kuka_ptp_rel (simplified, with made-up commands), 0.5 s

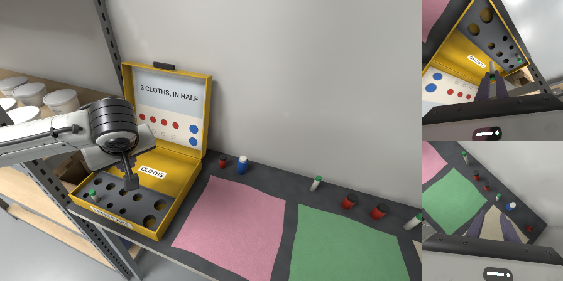R joints 131 119 -115 114 -95 84 -18, 345 -525 155, 40 12 -91, 28 -96 0, 44. L joints 77 44 -80 116 50 -104 104, 506 246 147, 42 32 -85, -61 79 -1, 14. Torso joints 373. Base. Head 3 41. Camera 154 4 550, 75 4 -66, 5 -100 0

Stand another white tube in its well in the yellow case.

R: PTP_REL {A1 0.00, A2 0.01, A3 -0.09, A4 -0.06, A5 -0.02, A6 -0.08, A7 -0.06}
L: PTP_REL {A1 -0.83, A2 6.94, A3 2.00, A4 -3.32, A5 2.40, A6 -4.37, A7 8.44}
L: GRIP(10.5)
